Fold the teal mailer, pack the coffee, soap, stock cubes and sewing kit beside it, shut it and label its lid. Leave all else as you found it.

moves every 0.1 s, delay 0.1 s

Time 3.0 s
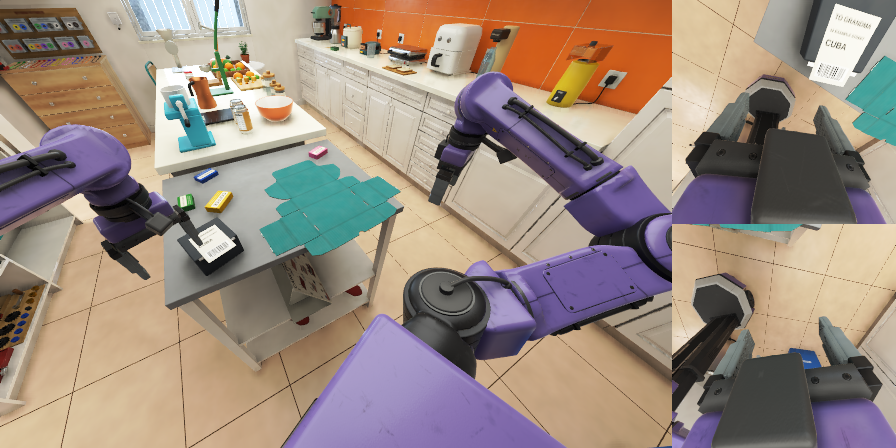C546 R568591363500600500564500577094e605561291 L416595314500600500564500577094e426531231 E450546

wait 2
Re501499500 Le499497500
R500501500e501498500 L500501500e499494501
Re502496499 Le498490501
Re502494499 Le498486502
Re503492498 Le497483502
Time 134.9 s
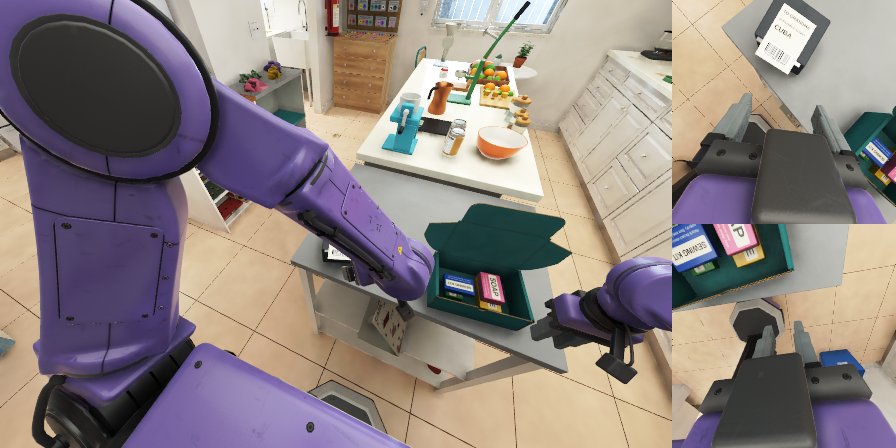C549 R606625279501600501593499463028e630575198 L516622318484585551596500530086e468513285 E522549

hold
hold
E498500
E483500
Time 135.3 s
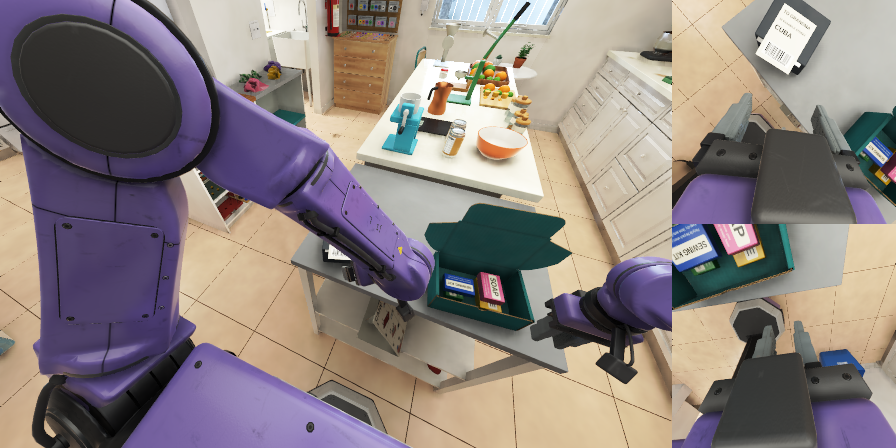C549 R606625279501600501593499463028e630575198 L516622318484585551596500530086e468513285 E522549

E455500
E422500
E399500
E395500
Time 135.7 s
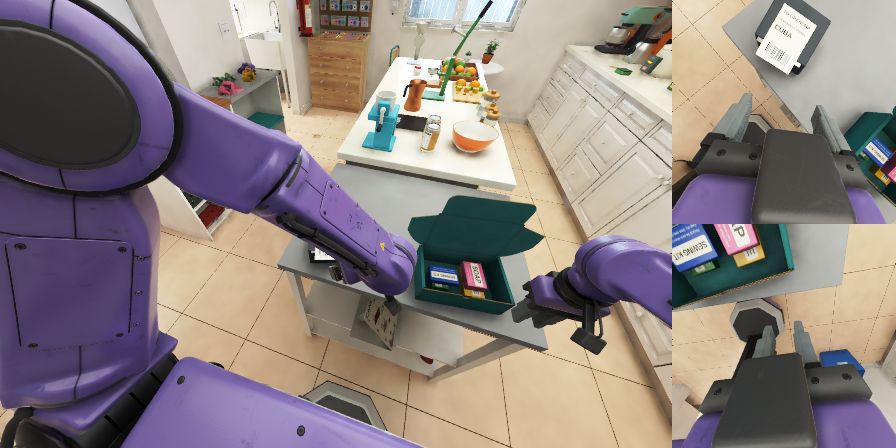C549 R595625298501600501598499481028e634575223 L499622320475585547588500547086e458513279 E511549

E412500
hold
hold
hold
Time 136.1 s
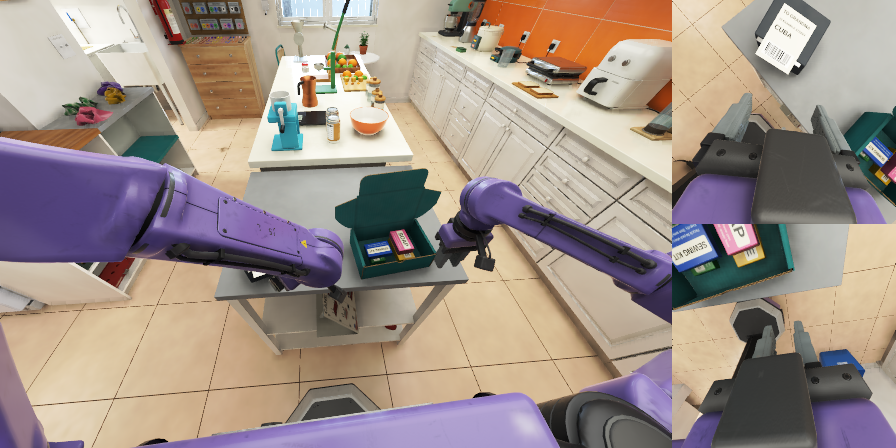C549 R567625325500600501599499513028e628575267 L469622314461585536569500573086e444513262 E492549

hold
hold
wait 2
R509495517503485504511 L506496515499517500460
R519489535505470508500 L513492530499534500460e469506510
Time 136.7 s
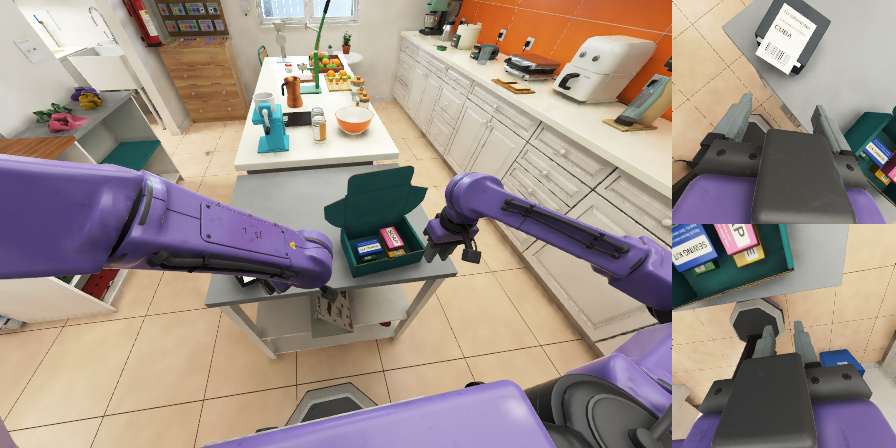C549 R564625327500600501599499517028e626575271 L466622313460585535566500575086e443513260 E490549

R527484551508457512500 L519488543498549500462e452512515
R529482557509451514500 L522487547498555500500e442518518
R527482559509449514500 L523487548498557500500e438526520
R523481558510449514500 L523486547499558500500e437533520
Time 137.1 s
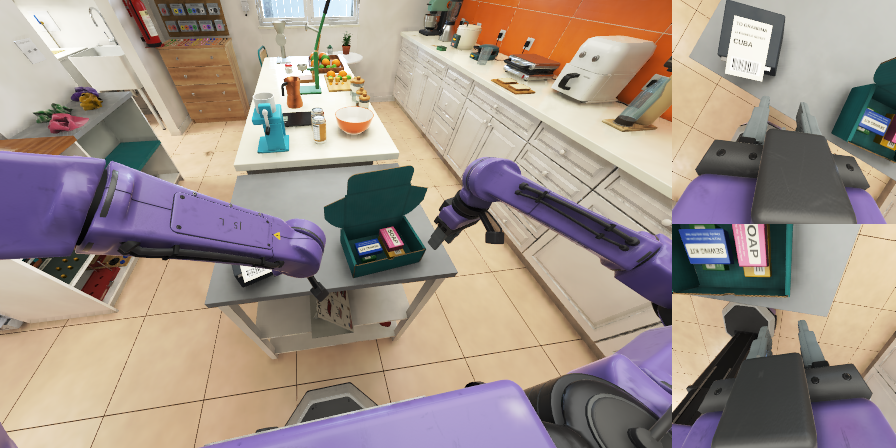C549 R570621339489599505586507550039e627575270 L471619324477586546590502543040e431516264 E490549

R516481559510449514500 L523486546499558500500e440541521
R510480561510449515500 L522486546499558500500e445548522
R501480563510449515500 L522486545499558500500e453555524
R494481563510450514500 L521487544499557500500e464559526
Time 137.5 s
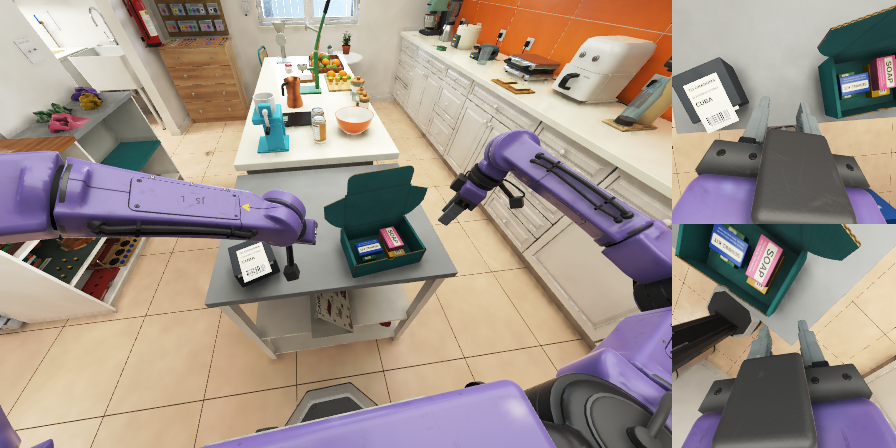C549 R576615357471596503546511588039e623575279 L478615338506587549598502483040e413527271 E490549

R489483557509454513500 L518488539499552500500e477556525
R487485550508460511500 L515490533499546499500
R487487543507465510500 L514491528499541499500
R490490530505474507500 L515490528499543500500
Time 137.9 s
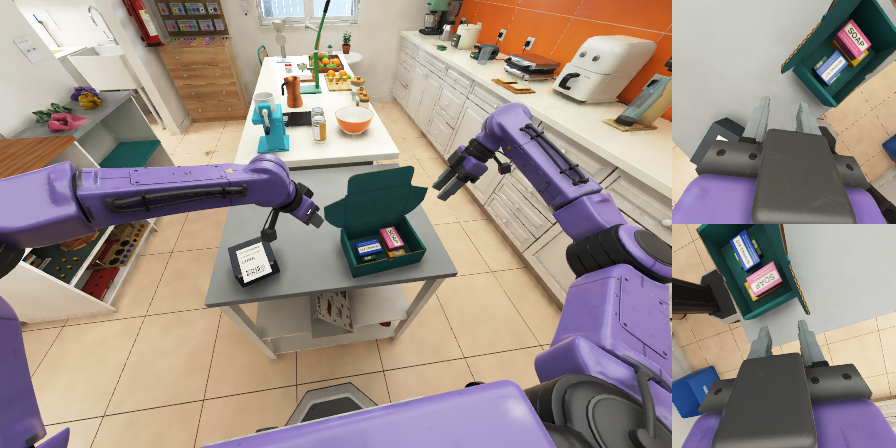C549 R575610375458591493497506600039e608576296 L485611350531588536574502433040e404544278 E490549

L516488531499547500500
L514490526499540500500e531536526
L510494516499527499500e522524516
hold
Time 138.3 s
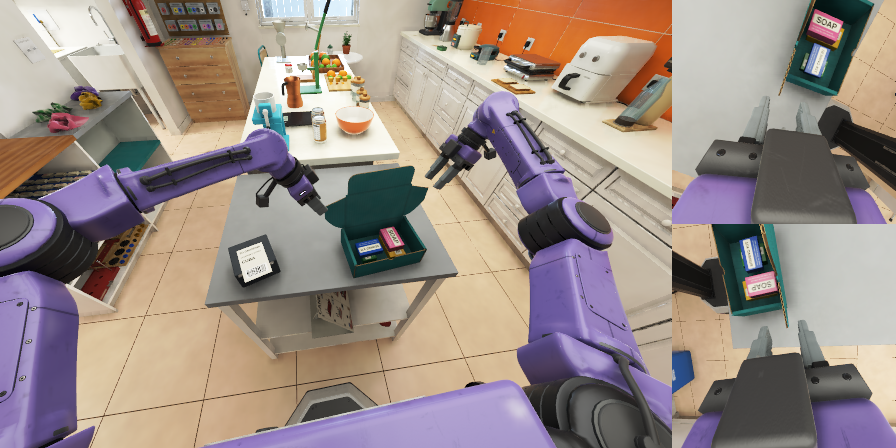C549 R572607382455588487474501597039e594573307 L489608359543589517536500407040e411556286 E490549

hold
hold
hold
R495509499 L505509501
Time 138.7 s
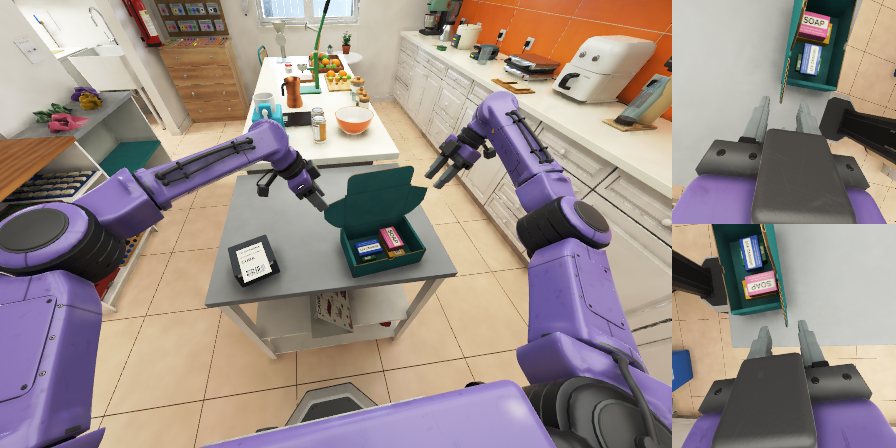C549 R572607383455588487474500597039e593573307 L490607361545588512526500403040e413559288 E490549

R491518497 L510518502
R487525496 L514525502
R487525496501500500500 L513525503
R490519497 L510520503
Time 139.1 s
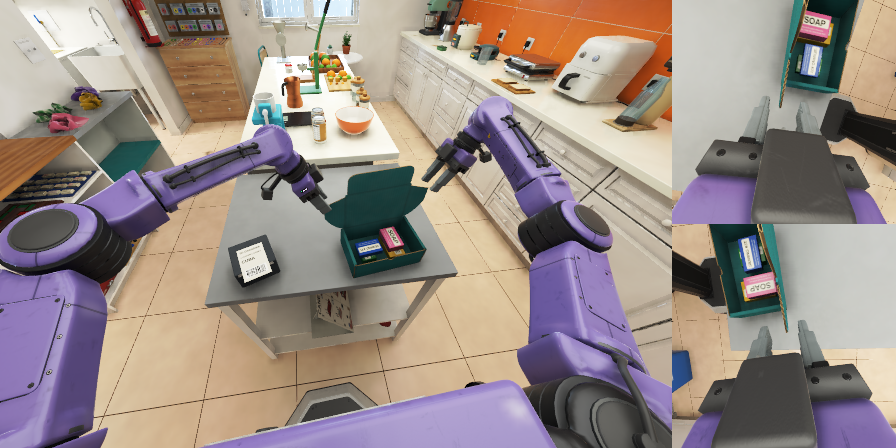C549 R570611382455588487474500597039e595575306 L492611361545588512525500403040e415560289 E490549

R493513498500500500460 L506512502501499500460
Re501507499 L503506501
hold
L500501499500500500500
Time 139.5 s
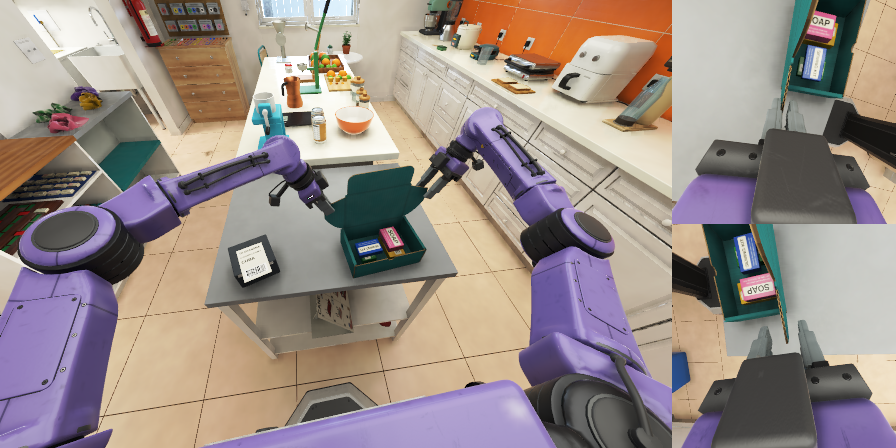C549 R567616381455588488474500597039e597577305 L495616362545588512526500403002e417562290 E490549

hold
hold
hold
hold
